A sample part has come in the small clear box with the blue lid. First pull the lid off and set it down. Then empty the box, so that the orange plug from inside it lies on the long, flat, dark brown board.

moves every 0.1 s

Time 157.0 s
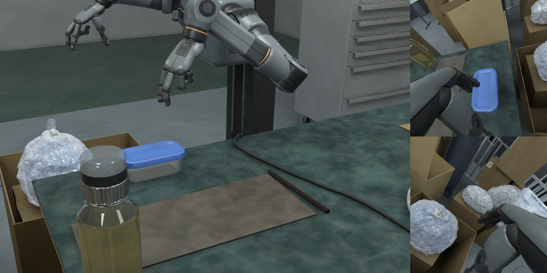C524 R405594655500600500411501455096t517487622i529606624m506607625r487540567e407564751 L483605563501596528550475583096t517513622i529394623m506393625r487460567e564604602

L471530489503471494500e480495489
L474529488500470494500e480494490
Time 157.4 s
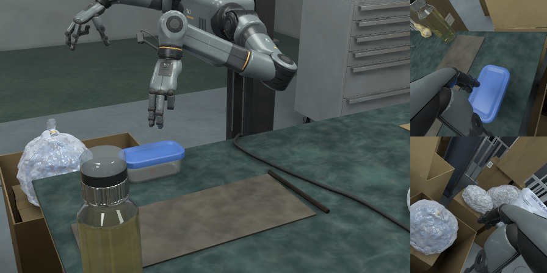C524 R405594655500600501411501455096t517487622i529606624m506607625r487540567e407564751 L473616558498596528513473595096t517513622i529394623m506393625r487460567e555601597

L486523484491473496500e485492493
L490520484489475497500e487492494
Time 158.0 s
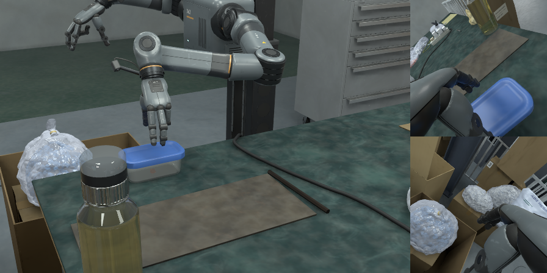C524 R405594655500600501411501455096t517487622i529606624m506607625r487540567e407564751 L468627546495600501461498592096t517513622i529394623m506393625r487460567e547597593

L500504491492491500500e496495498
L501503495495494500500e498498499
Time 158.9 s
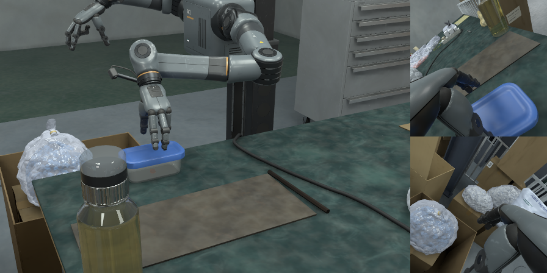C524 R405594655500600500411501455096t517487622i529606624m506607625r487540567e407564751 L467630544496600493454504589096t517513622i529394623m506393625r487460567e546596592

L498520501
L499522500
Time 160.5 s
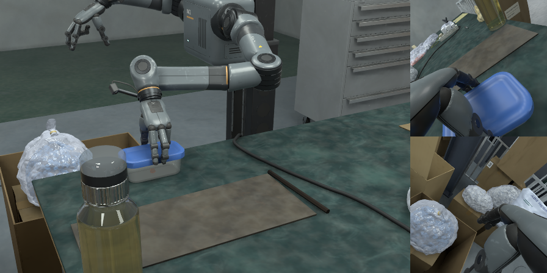C524 R406594655500600500411501455096t517487622i529606624m506607625r487540567e407564751 L467640544496600493454504589095t517509623i529396624m506398624r487460564e546600594

L500501500r500500497
Lr500500497
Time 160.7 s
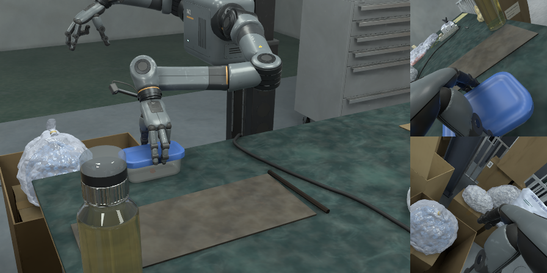C524 R406594655500600500411501455096t517487622i529606624m506607625r487540567e407564751 L467640544496600493454504589095t517508623i529396624m506398624r487460562e546600594

R501500499
R503503495497499498500 L500497501r500500497
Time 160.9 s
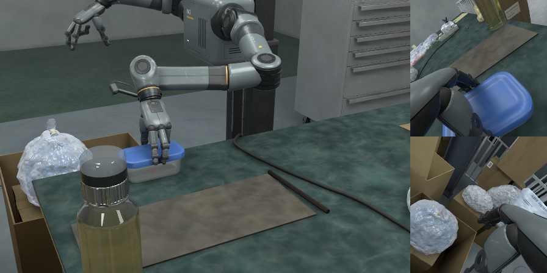C524 R406594655500600500411501455096t517487622i529606624m506607625r487540567e407564751 L467640544496600493454504589095t517508623i529396624m506398624r487460560e546600594

R507506488494499496500 L500493501499501500500
R512512478489498493500 L500485501499504500500
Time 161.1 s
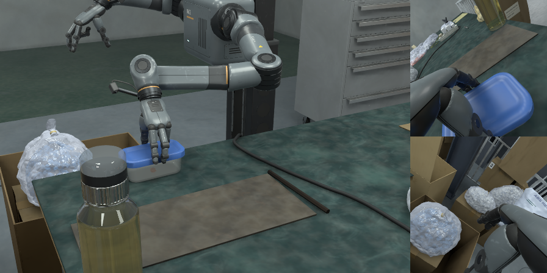C524 R406595653502600498411501455096t517487622i529606623m506607625r487540567e407565750 L467640544496600494454504589095t516508623i529397624m506398624r487460559e546600593

R517517468485497490500 L500479503500508500500r500499499e509485498
R521520463482496488500 L500478504500515500500
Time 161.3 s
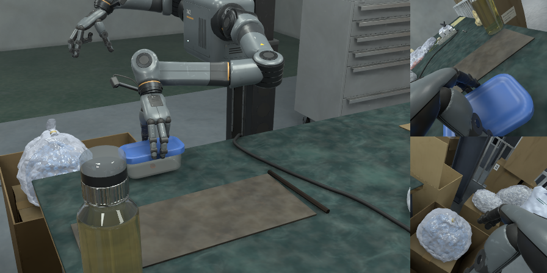C524 R411599645511598486412503452096t517487622i529606623m506607625r487540567e407570748 L467635545495600493460504591094t516508623i529397624m506398624r487459558e548597593

R522521460481496488500 L501480504500521500500
R522522460480496488500 L501483506500524500500t502481503i500508502r500499499
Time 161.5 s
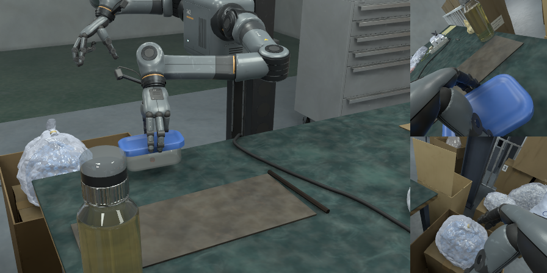C524 R415602638518596477414504450096t517487622i529606623m506607625r487540567e407576746 L467632546495600494470505595094t516508623i529397624m506398624r487459558e552593593

R523522460480496487500 L501486508500525500500
R522523460480496487500 L501490511500526500500
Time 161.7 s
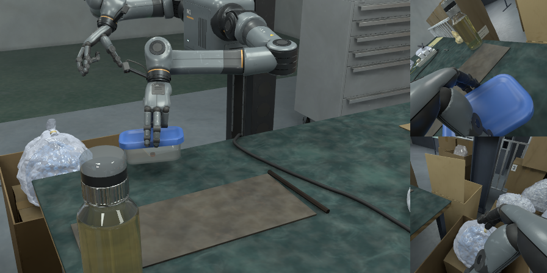C524 R421608627530587462416505446096t517487622i529606623m506607625r487540567e408583744 L467628547494600495492504600093t517508623i529397624m506398624r487458557e558589595

R522523459480496488500 L501494513500526501500
R522523459480496488500e513542486 L501497515501525501500
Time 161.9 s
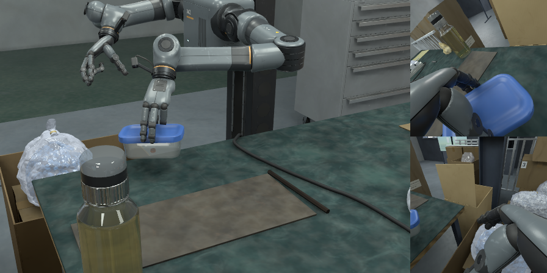C524 R426612618539578451418505443096t517487622i529606623m506607625r487540567e410591741 L467627550493600496512505599093t517508623i529397624m506398624r487458557e563588597

R523523459480496487500 L501498515501525500500
R523524459480497487500 L501497515500525500500
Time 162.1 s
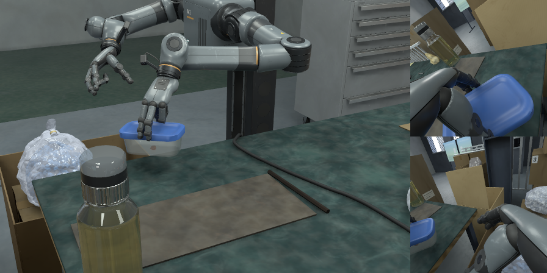C524 R432617609548567443421505439096t517487622i529606623m506607625r487540567e413600737 L467626554492600498530504595093t517508623i529397624m506398624r487458557e568590599

R522525459480497488500 L502497516499525501500
R523527462481496488500 L502498516500525501500t500482503m500512500r500499500
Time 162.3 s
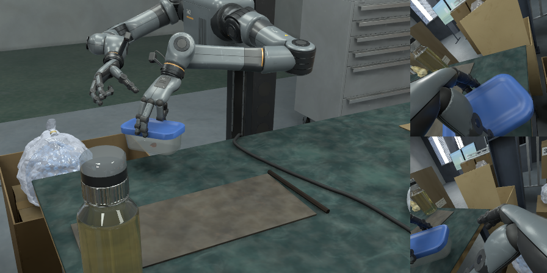C524 R435620602553557437422504437096t517487622i529606623m506607625r487540567e418607733 L467626556492600499544504590093t517508623i529397624m506398624r487458557e571593602

R524529465482496488500 L501499515500525500500e513505509
R520528472485498491500 L501499513500521500500
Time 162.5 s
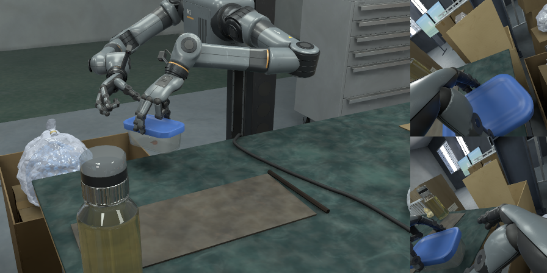C524 R442627592562539432425502433096t517487622i529606623m506607625r487540567e423613728 L468626560492600501564505577094t517508623i529397624m506398624r486457557e574594604

R514523481490500494500e523519485 L501498510500515500500
R506514491495501497500e517515492 L500498506500508500500
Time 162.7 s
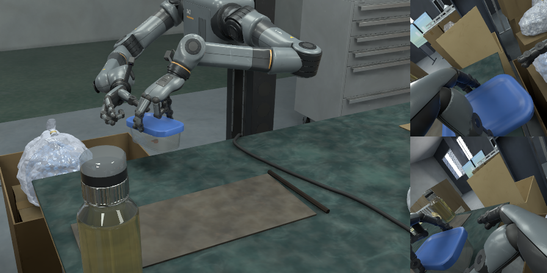C524 R445631588564533430426501433096t517487622i529606623m506607625r487540567e428616725 L468626562492600502571505571094t517508623i529397624m506398624r486457557e576594605

R501505497e507507497 L500499502500503500500
Re501501499
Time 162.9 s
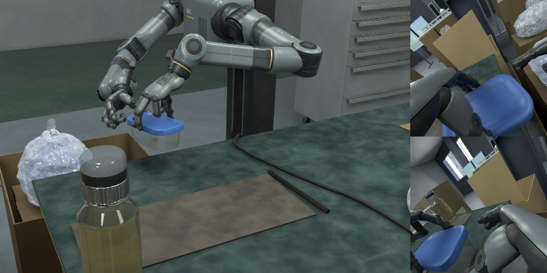C524 R446633587564530429425500433096t517487622i529606623m506607625r487540567e430618724 L468625563492600502574505567094t517508623i529397624m506398624r486457557e576594605

R499500500499500500500
R500500500
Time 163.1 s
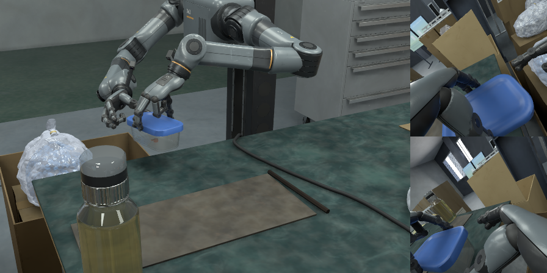C524 R446633587564529429425500433096t517487622i529606623m506607625r487540567e430618724 L468625563492600502574505567094t517508623i529397624m506398624r486457557e576594605

hold
hold
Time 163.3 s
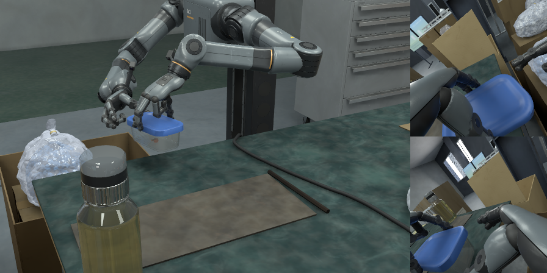C524 R446633587564529429425500433096t517487622i529606623m506607625r487540567e431619724 L468625563492600502574505567094t517508623i529397624m506398624r486457557e576595605

R504503495 L500498500503500501500
R508506490 L500496500505500501500
